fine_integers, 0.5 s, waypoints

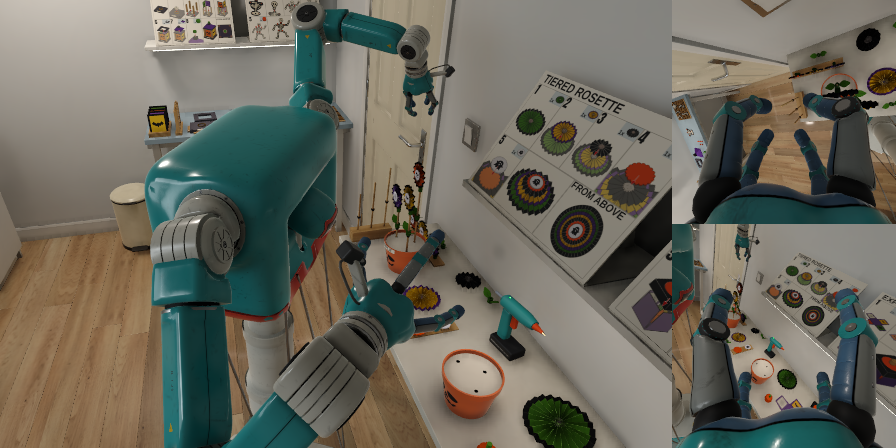R 350 -295 577, 25 96 -7, 89 -26 -37, 126, tips 0 -73 123, 72 0 123, 0 72 123, -72 0 123. L 262 579 527, 12 44 -89, 86 -50 -13, 49, tips 0 36 123, 27 0 124, 0 -27 124, -27 0 124. Base. Camera 386 -785 953, -23 82 -52, 96 27 1
35007,-29520,57681,-15718,-7945,-10902,12610,0,-7257,12321,7236,0,12328,0,7237,12328,-7237,0,12328,26241,57856,52745,-24171,-13359,-4649,4906,0,3592,12338,2656,0,12352,0,-2654,12352,-2653,0,12352,0,0,0

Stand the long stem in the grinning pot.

35054,-29512,57680,-15718,-7946,-10905,12610,0,-7253,12323,7235,0,12329,0,7235,12329,-7235,0,12329,26042,63375,49603,-21466,-17786,-5680,3026,0,2238,12215,1909,0,12185,0,-1905,12186,-1893,0,12185,7,0,-2
